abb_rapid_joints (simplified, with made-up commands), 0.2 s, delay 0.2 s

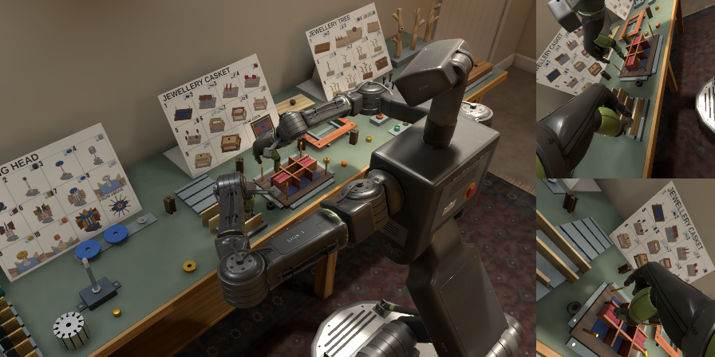R joints 80 0 -85 88 43 -92 71, 491 101 128, 1 -15 -99, 98 19 -1, 31, tips 15 15 124, 15 79 126, 6 43 74, -10 40 66, -22 39 59. L joints 71 87 -78 125 95 -49 -15, 372 281 125, -1 -1 -100, -64 77 0, 0, tips 15 -39 124, 17 -51 125, 6 -44 68, -10 -41 61, -21 -40 55. Torso joints 394. Base. Camera -391 886 1125, 56 -50 -67, -67 -74 -1
T_ROB_R: MoveAbsJ [80.2,-0.4,-84.8,87.6,42.8,-92.3,71.0], v10, fine, tool0;
T_ROB_R: g_MoveTo 31.2;
T_ROB_R: Set_thumb [14.7,14.7,124.2];
T_ROB_R: Set_index [15.1,78.5,126.0];
T_ROB_R: Set_middle [6.2,43.3,73.7];
T_ROB_R: Set_ring [-9.9,39.8,65.7];
T_ROB_R: Set_little [-21.6,39.1,59.1];
T_ROB_L: MoveAbsJ [70.6,87.0,-77.5,125.3,94.9,-49.0,-15.4], v10, fine, tool0;
T_ROB_L: g_MoveTo 0.0;
T_ROB_L: Set_thumb [14.8,-39.1,123.6];
T_ROB_L: Set_index [17.4,-50.7,125.4];
T_ROB_L: Set_middle [6.1,-43.8,68.4];
T_ROB_L: Set_ring [-9.9,-41.0,61.0];
T_ROB_L: Set_little [-21.2,-40.0,55.1];
Set_torso [394.2];
Set_base [0.0,0.0,0.0];

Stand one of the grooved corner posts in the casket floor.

T_ROB_R: MoveAbsJ [80.7,2.2,-79.8,69.3,52.1,-69.6,40.0], v400, fine, tool0;
T_ROB_R: g_MoveTo 32.7;
T_ROB_R: Set_thumb [14.7,13.7,124.1];
T_ROB_R: Set_index [14.7,78.9,125.7];
T_ROB_R: Set_middle [6.2,43.3,74.6];
T_ROB_R: Set_ring [-9.9,40.0,66.2];
T_ROB_R: Set_little [-21.3,39.2,58.8];
T_ROB_L: MoveAbsJ [70.7,86.7,-77.4,125.7,94.2,-49.3,-14.5], v10, fine, tool0;
T_ROB_L: Set_thumb [14.9,-42.4,122.3];
T_ROB_L: Set_index [17.4,-47.4,124.3];
T_ROB_L: Set_middle [6.0,-43.8,69.0];
T_ROB_L: Set_ring [-10.1,-40.4,61.3];
T_ROB_L: Set_little [-21.2,-39.3,56.0];
Set_base [0.0,0.1,0.0];
